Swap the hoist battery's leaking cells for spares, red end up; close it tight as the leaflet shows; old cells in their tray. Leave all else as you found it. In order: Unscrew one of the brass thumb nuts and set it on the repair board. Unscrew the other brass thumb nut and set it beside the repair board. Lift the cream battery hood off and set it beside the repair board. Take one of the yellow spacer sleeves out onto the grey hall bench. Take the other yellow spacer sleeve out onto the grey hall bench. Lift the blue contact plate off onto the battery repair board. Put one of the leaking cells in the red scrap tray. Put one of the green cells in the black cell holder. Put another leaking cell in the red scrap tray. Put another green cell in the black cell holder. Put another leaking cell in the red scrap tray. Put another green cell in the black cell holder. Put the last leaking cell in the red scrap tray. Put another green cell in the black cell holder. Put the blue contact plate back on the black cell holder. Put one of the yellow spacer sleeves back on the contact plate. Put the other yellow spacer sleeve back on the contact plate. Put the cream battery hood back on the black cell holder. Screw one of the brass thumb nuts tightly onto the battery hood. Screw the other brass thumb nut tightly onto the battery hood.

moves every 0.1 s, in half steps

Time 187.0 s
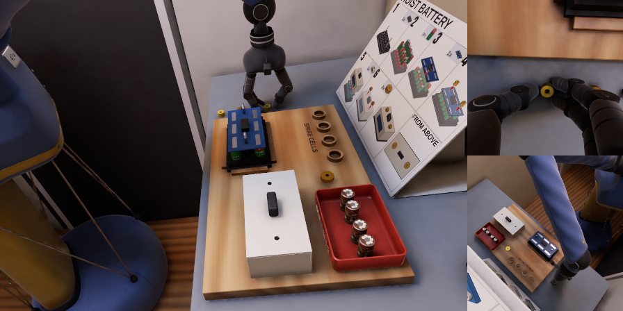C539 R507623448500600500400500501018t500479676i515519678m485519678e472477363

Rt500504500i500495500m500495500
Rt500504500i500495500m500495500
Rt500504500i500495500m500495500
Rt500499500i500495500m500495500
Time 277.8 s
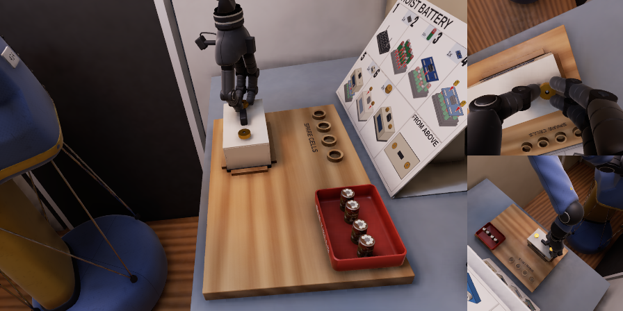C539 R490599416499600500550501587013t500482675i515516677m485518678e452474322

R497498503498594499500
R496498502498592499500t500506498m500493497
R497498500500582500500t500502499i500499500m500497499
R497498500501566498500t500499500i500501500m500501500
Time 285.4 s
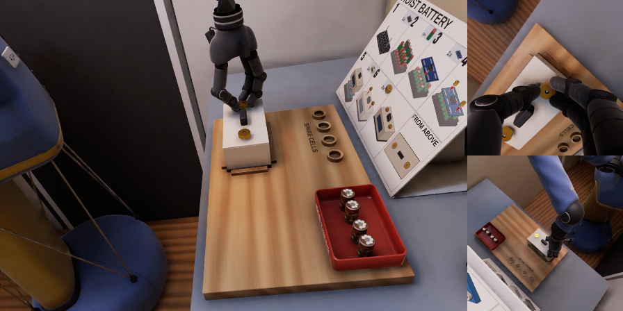C539 R490599416499600500584501554013t500482675i515515677m485517678e452475322

R499500502498570499500t500499500i500499500m500499500e508516494
R497500500498548499500t500499500i500502500m500502500
R497500500500522500500t500498500i500503500m500503500
Rt500497500i500505500m500504500
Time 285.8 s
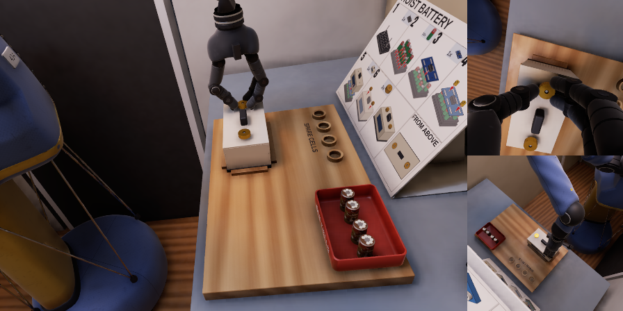C539 R490599416499600499598501520016t500479676i515517677m485519678e453476321

Rt500494500i500508500m500507500
Rt500493501i500509501m500507501
R497498500500490500500t500493501i500506501m500507501
R498496499500466500500t500494501i500502501m500506501
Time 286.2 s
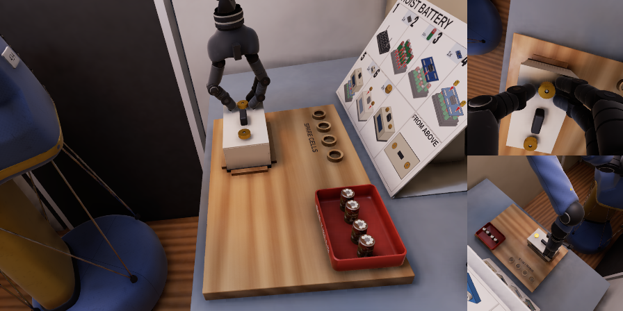C539 R490599416499600500598501522029t500473676i515525678m485524678e453476321

R498494499500442500500t500495501e492482503
R498492499498420499500t500500501
R499490502498408499500t500502500m500499500
R499490502500406500500t500503500m500498500
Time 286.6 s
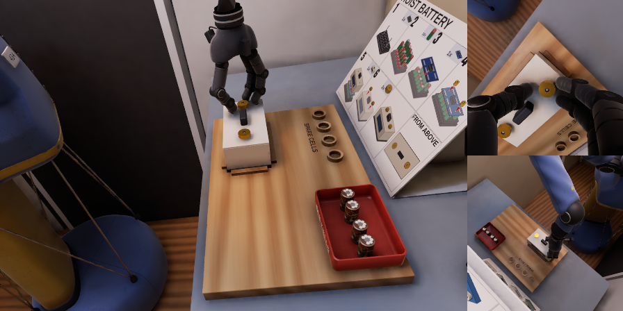C539 R490598416500600499571501570034t500471677i515525678m485528678e451471323

R500490500500406500500m500497500
R500492497500406500500
R500494500500406500500t500501500
R500498500500404500500
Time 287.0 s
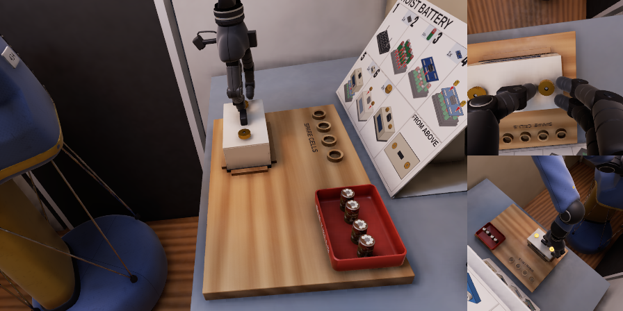C539 R491597416500600500507500600028t500475676i515525678m485526678e449468325

R500498500499404502500t500498500e500494506
R499498502500406500500
R499498502500406500500t500497501
R499496502498406499500t500499500
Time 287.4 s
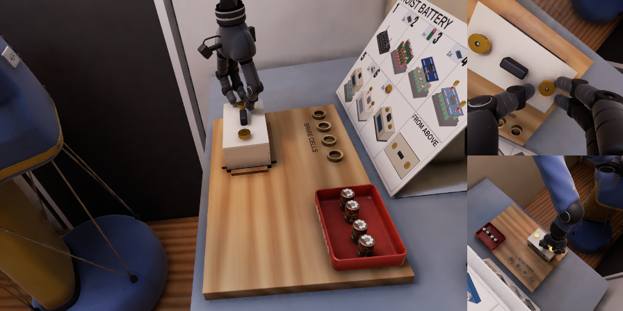C539 R491597416499600500440500580030t500473676i515525678m485525678e448465326

R497496503498406499500
R497498503500404500500t500501500
R499502502500406500500t500504500i500496500m500496500
R499502502500406500500t500505500i500495500m500495500
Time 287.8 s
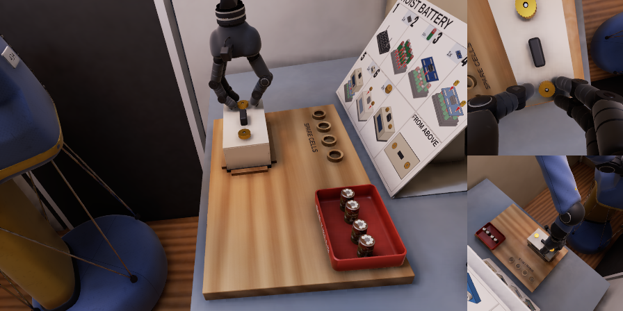C539 R491598416500600499402500520029t500473677i515525678m485525678e447461330

R497502503500406500500t500505500i500495500m500495500e501496508
R497504503500416500500t500505500i500495500m500495500
R497504503500432500500t500501500i500499500m500499500
R497502503500470500500t500503499i500497499m500497499
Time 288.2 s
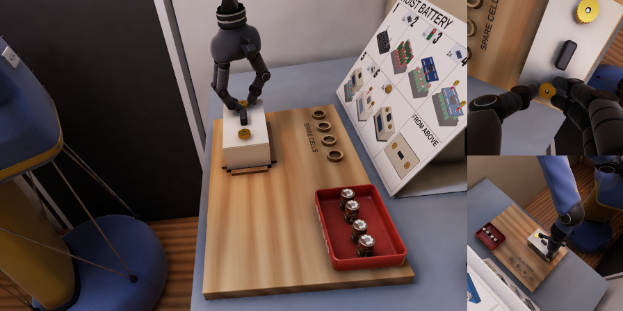C539 R492599417500600499409499459018t500479676i515519678m485519678e447459332

R497500500500518500500t500506498i500495498m500495498
R498500499500560500500t500509497i500492498m500492498
R500500497501584498500i500493498m500493498
R498500499501594498500
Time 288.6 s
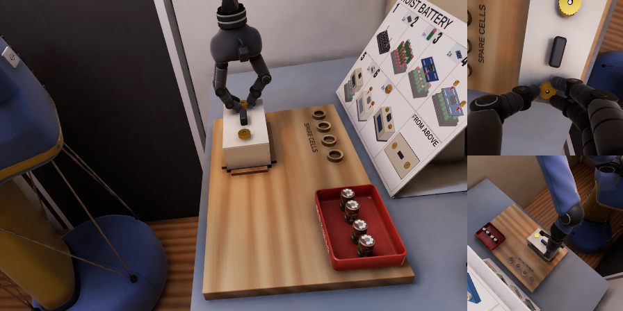C539 R492599416500600500400500492013t500482676i515517678m485518677e447461330

R497500497500596500500i500494498m500493498
R497500497500596500500
R496500499498598499500
R496500499500598500500e512526486
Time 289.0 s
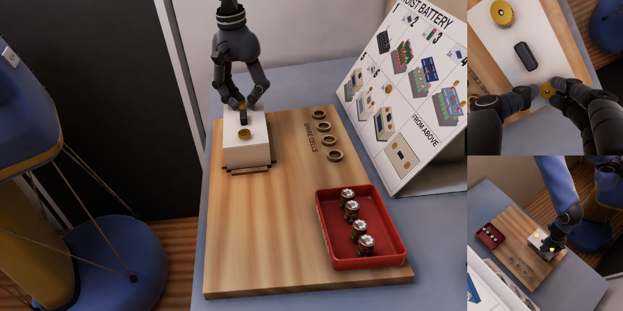C539 R491599416500600500420500560013t500482676i515517677m485517677e448464328

R496500499500596500500
R496500499500596500500
R496500499500596500500
R496500499500598500500
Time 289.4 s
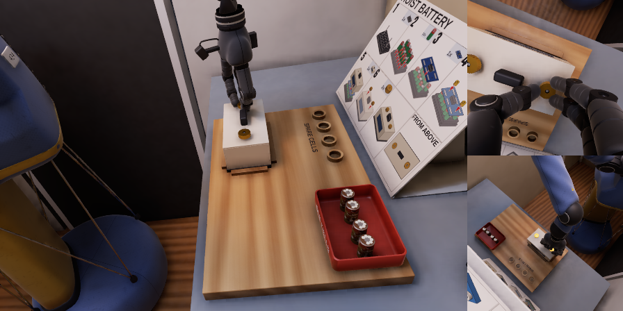C539 R491599416500600500479500598013t500482676i515517677m485517677e449468325

R494500500500598500500e509526489
R496502502500596500500
R496502502500596500500
R496502502500596500500
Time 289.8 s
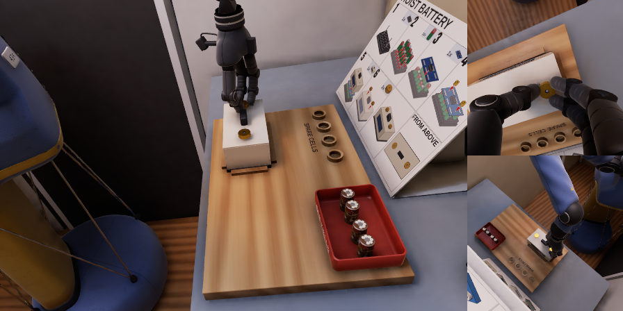C539 R490599416500600500548501588013t500482676i515516677m485517677e450471324

R496502502500598500500
R496502502500596500500i500496499m500495499e511524491
R496502502500584500500t500503499i500498499m500498499
R497502503500568500500t500499500i500501500m500501500
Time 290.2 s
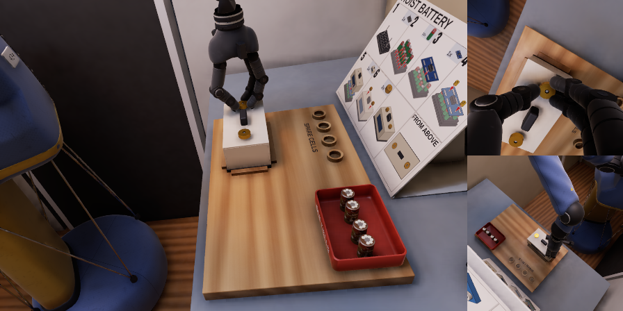C539 R490599416499600499590501544013t500481676i515516677m485517678e452474323

R497502500500542500500t500498500i500503500m500501500
Rt500497500i500504500m500502500
Rt500497500i500505500m500503500
R498502499498502499500t500494500i500507500m500506500
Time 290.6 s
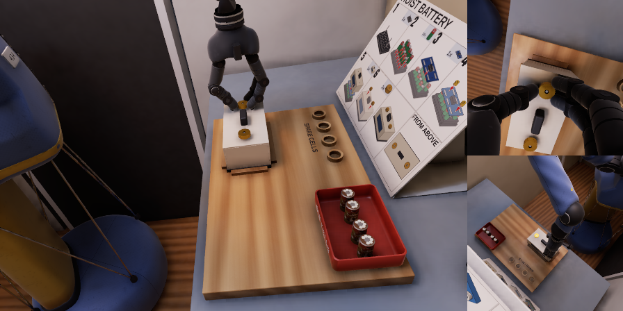C539 R490599416499600500598501520019t500478675i515519677m485520677e452474322

R497502500t500493501i500508501m500507501
Rt500492501i500508501m500507501
Rt500493502i500507502m500506502
R497500500500482500500t500494502m500506501
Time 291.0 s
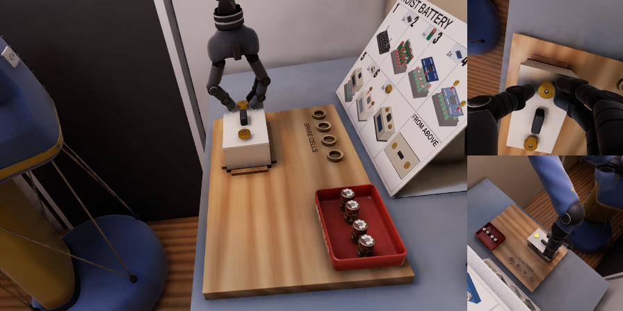C539 R490599416500600499598500520030t500473676i515525677m485525677e452474323

R498498499500458500500t500498501i500502501m500502501
R498496499500434500500t500506499i500496499m500495499
R498494499500416500500t500513496i500490497m500489497e497498497
R497490500500408500500t500517494i500486496m500486496
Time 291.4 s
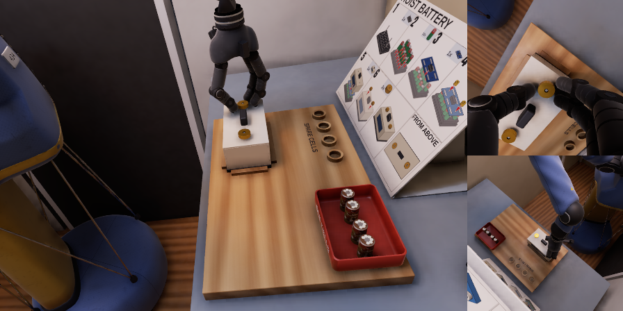C539 R490599416500600499579501561024t500476675i515524677m485523677e451472323

R498486499500406500500t500497501i500502501m500503501
R500488500500408500500t500491503
R500494500500408500500t500489504
R499496502498408499500t500496502e498494506
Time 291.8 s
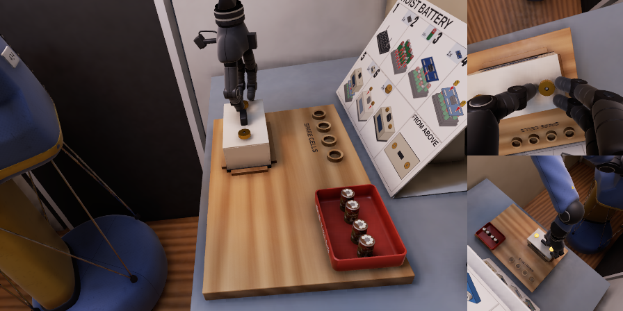C539 R491597416500600500520500598027t500475676i515524678m485524678e449469324

R498496499498406499500
R498498499499406502500t500497501
R500498500499404502500
R500498503500404500500t500497500
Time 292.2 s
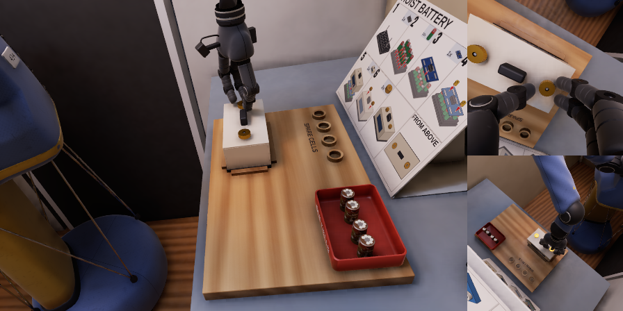C539 R491597416499600499450500587030t500473677i515525678m485525678e448465326

R500496503500404500500t500499500
R497498503500402500500t500501500e499494504
R497500503500404500500t500502500i500499500m500498500
R499504502500404500500t500511500i500490500m500495500
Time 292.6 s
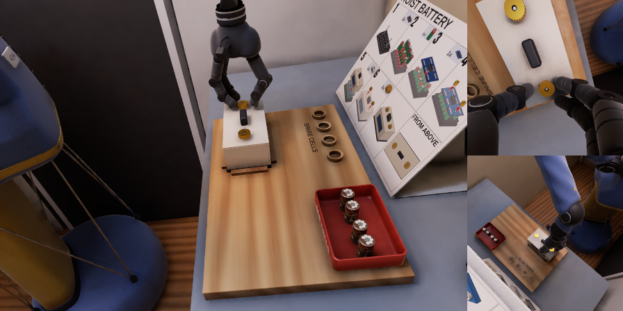C539 R491598416499600499405500532030t500473677i515525678m485525678e447462329

R497504503500402500500t500506500
R496504505500410500500t500506500i500495500m500495500
R497506503500428500500t500501500m500495500
R499506502501460498500m500495500
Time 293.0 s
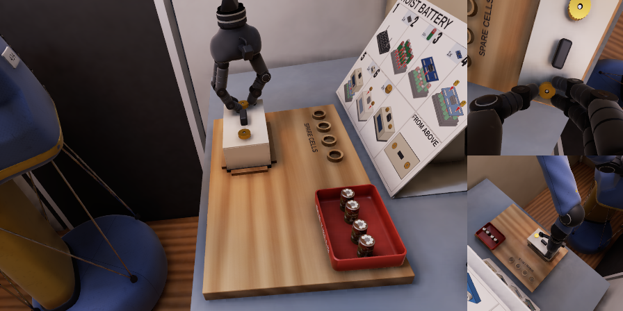C539 R492599417499600499406499467017t500480677i515519678m485520678e447459332

R497504500501504498500t500506498i500493498m500496499
R498504499500544500500t500513495i500488496m500492497
R498504499500574500500t500520491i500483493m500487494
R498504499500590500500t500519492i500485494
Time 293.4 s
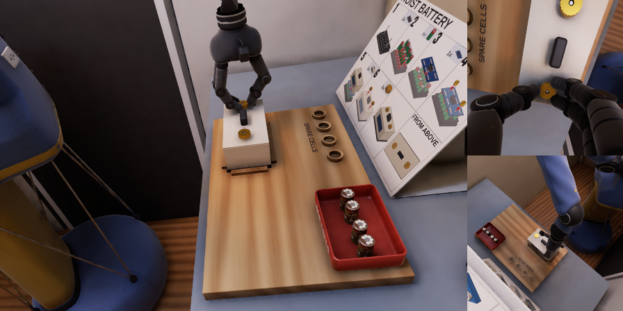C539 R492599416500600499400500490014t500482676i515516678m485519678e447461331

R497504500500596500500m500485495
R497502500500596500500i500488496m500484495e513528485
R496502502500596500500t500516493i500489496
R497502503500588500500
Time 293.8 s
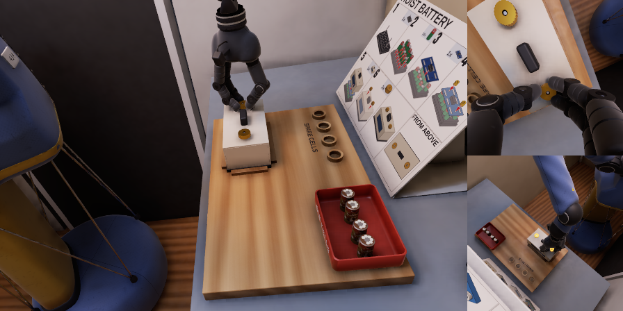C539 R491599415500600500418500557011t500483675i515514677m485519677e448465327

R497502503498570499500
R497502503498548499500
R499502504500524500500
R500502503
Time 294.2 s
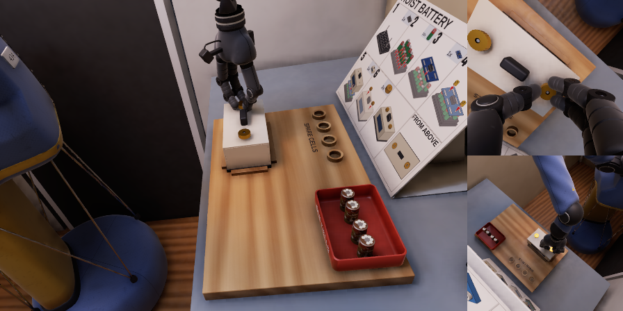C539 R491599415500600499442500581011t500483675i515513677m485519677e449466326

hold
hold
R500502503500518500500t500515494i500491497m500486496
R500502503500530500500t500511496i500494498m500490497
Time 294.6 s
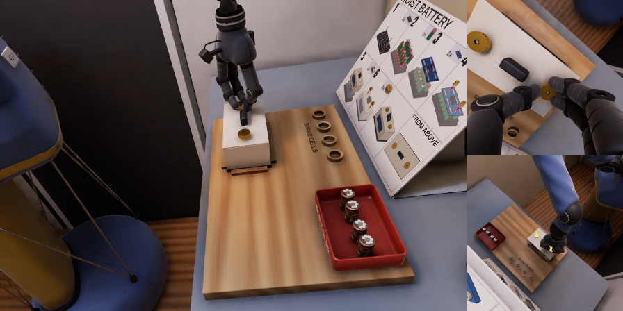C539 R491599415499600500445500584011t500483675i515514677m485519677e449466326

R500502503498524499500t500504499i500498499m500497499
Rt500499500i500501500m500501500
Rt500498500i500502500m500502500
Rt500497500i500503500m500503500
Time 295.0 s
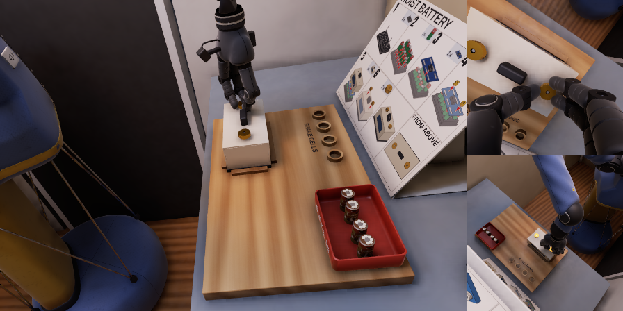C539 R491599415500600499453501588014t500481676i515515677m485520677e449466327

Rt500496500i500504500m500504500
Rt500492501i500510501m500507501
Rt500491501i500512501m500509501
Rt500491501i500512501m500509501
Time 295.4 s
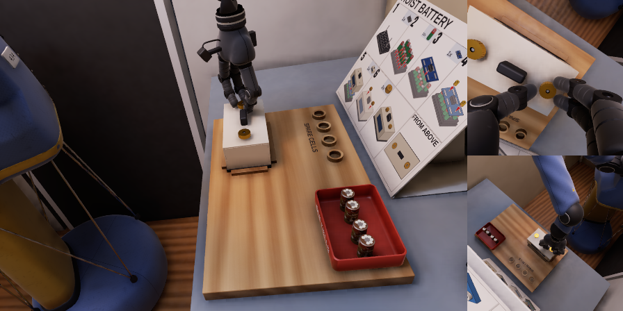C539 R491599416500600499453501589027t500475676i515523677m485525677e449466327

Rt500492501i500510501m500508501
Rt500496501i500505501m500502501
Rt500502500i500499501m500499501
Rt500508499i500494500m500495500
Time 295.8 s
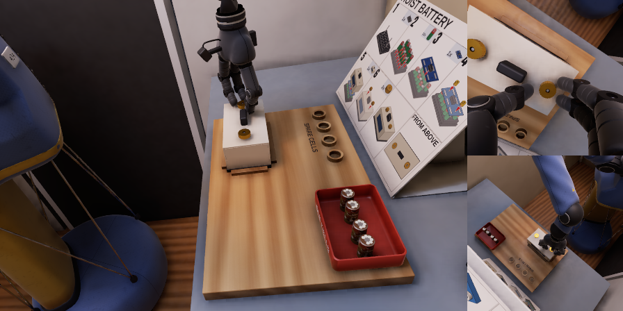C539 R491599416500600499454501589033t500472676i515527677m485528677e449466327

Rt500512497i500491498m500492498
R496502499500502500500i500492498m500493498
R497502500500498500500t500495501i500503501m500501501
R497498500500480500500t500492503
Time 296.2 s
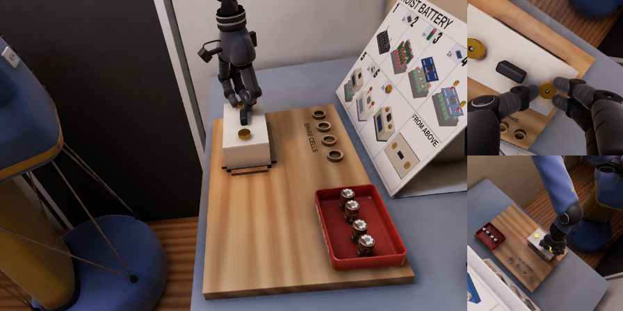C539 R491599416500600500451500587021t500479674i515521676m485522676e449467326

R497498500500458500500t500490503i500507503
R499498502498434499500t500493503i500506503m500504502e502498504
R497498503498414499500t500494502
R497498503500406500500i500503501m500501500
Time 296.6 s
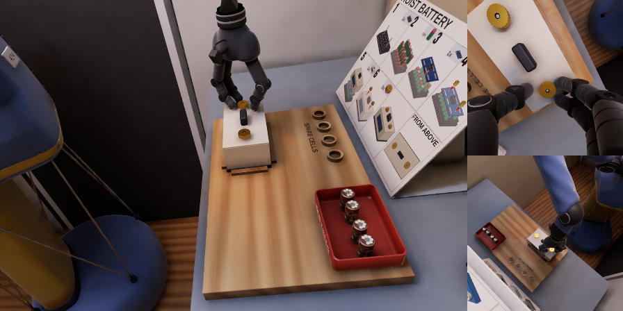C539 R491599416500600499413500549034t500470678i515527679m485527679e449464328

R496500502500404500500t500502500i500501500m500497500
R497500500500406500500t500513499i500498499m500494499
R497502503500406500500t500505498i500497499m500498499
R497504503500420500500t500511496i500489497m500493498
